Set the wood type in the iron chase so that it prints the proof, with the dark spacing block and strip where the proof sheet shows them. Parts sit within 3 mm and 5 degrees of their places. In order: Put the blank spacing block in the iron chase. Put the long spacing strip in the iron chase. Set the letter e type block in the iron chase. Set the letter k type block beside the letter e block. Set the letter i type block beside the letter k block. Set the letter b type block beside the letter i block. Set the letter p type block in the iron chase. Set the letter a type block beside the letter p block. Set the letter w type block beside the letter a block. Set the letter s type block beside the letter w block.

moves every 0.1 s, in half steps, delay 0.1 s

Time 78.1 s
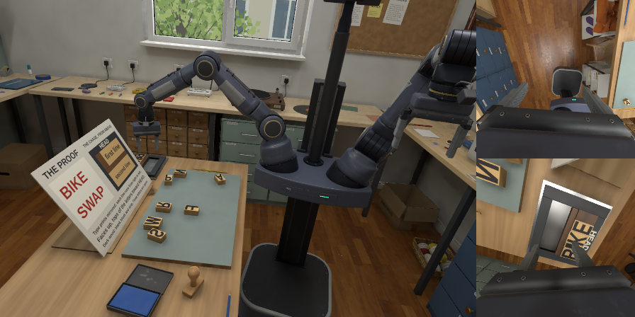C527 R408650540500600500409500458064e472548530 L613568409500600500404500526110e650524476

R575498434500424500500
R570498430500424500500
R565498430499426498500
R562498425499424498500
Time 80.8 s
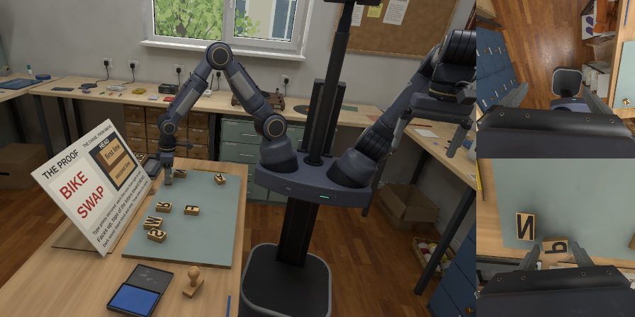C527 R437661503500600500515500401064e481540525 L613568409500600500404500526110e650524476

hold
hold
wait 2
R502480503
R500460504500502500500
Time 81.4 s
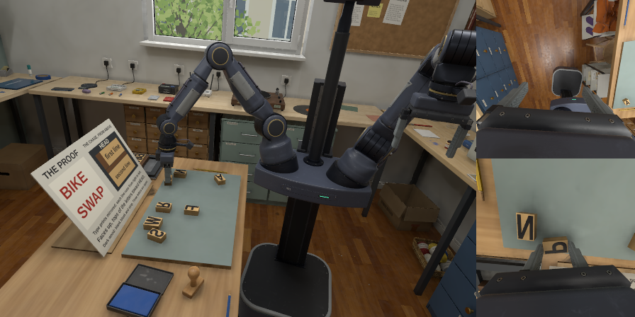C527 R437661503500600500515500401049e481540525 L613568409500600500404500526110e650524476

R495440510500514500500
R490432518500530500500
R482452532500550500500
R476478545500566500500
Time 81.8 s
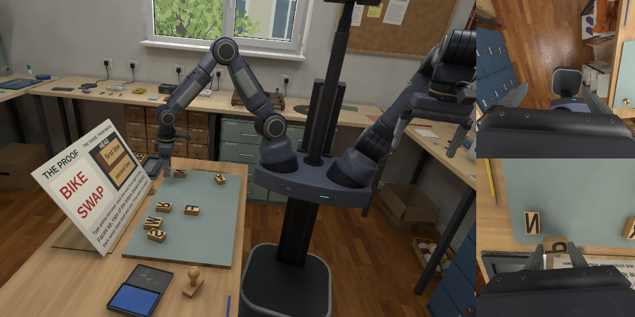C527 R436650505500600500505500400049e486535527 L613568409500600500404500526110e650524476

R473496551500574500500
R473498556500576500500
R474498553500576500500
R473498551500574500500
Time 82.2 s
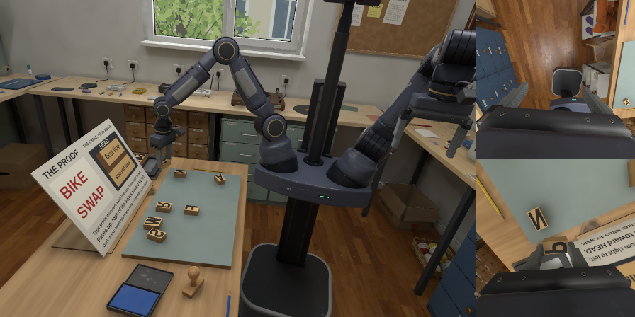C527 R430647515500600500455500410049e486535528 L613568409500600500404500526110e650524476

R468500547501576502500
R463498539501574502500
R453498523500574500500
R444500512500574500500
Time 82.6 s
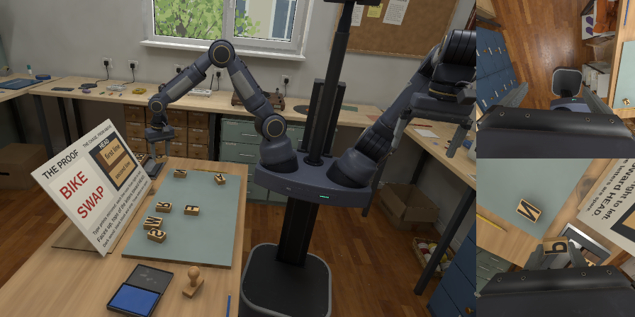C527 R423647525500600501416500447049e483538528 L613568409500600500404500526110e650524476

R440506501500570500500
R443514495501562502500
R459526494501544502500
R482532497500522500500
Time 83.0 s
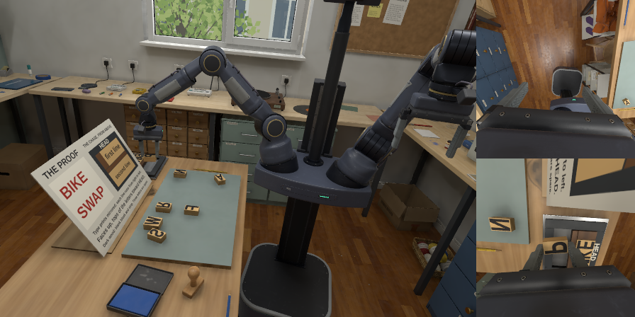C527 R411649526500600501400500494049e475545524 L613568409500600500404500526110e650524476

R497520502
R501506502
hold
hold
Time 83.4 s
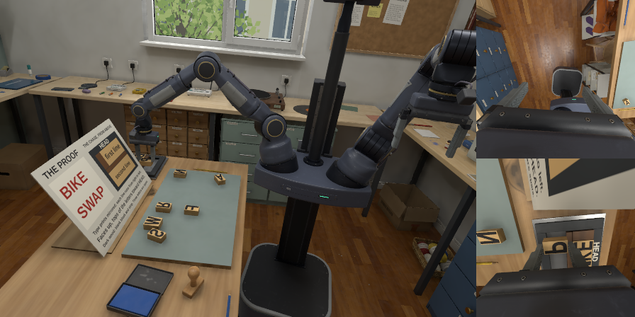C527 R408654525501600501400501504049e472549522 L613568409500600500404500526110e650524476

hold
hold
hold
R504496502
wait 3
R503508501498500501500
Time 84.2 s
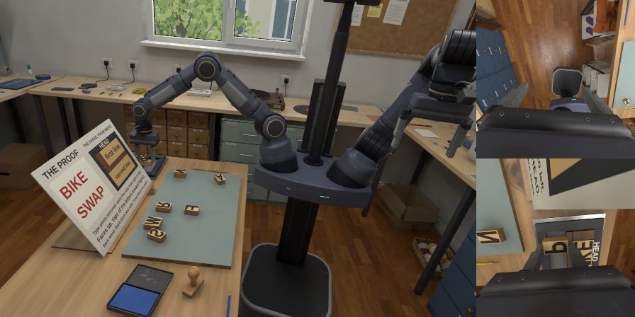C527 R409654525501600501400500504049e472549522 L613568409500600500404500526110e650524476

R503516501
R503520501
R502516499
R500512500
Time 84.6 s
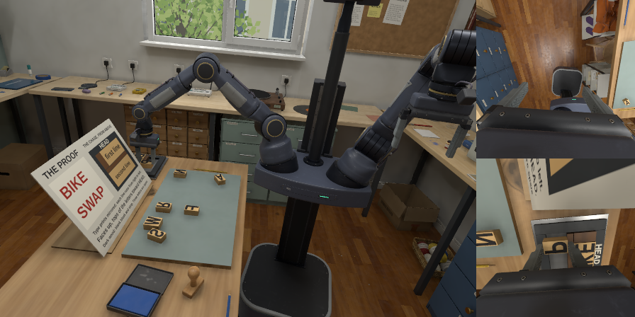C527 R409657525500600500400500504049e471550523 L613568409500600500404500526110e650524476

R497506502
R497504502
R500504500
R500506500
